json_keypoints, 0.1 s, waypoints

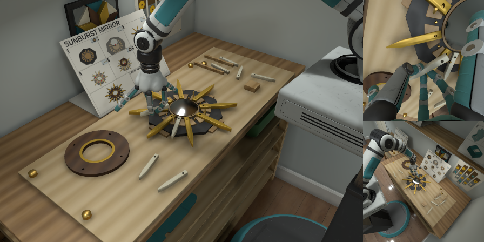R 588 234 90, -1 1 -100, -97 26 1, 15, tips 0 -12 148, 113 -37 129, 10 14 148, -9 14 149, -113 -37 129. Base. Camera -102 817 743, 54 -57 -62, -72 -69 1
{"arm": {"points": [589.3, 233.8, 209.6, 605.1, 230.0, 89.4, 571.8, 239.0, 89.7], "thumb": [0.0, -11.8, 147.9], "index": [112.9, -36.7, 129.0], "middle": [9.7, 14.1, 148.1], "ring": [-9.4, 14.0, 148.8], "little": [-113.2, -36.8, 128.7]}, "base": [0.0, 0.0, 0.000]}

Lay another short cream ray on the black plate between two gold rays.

{"arm": {"points": [595.4, 224.2, 204.8, 604.5, 221.8, 84.8, 585.2, 227.1, 84.9], "thumb": [0.0, -8.5, 146.2], "index": [112.2, -36.4, 128.9], "middle": [9.2, 12.6, 147.2], "ring": [-9.2, 12.2, 147.1]}, "base": [0.0, -0.3, 0.000]}
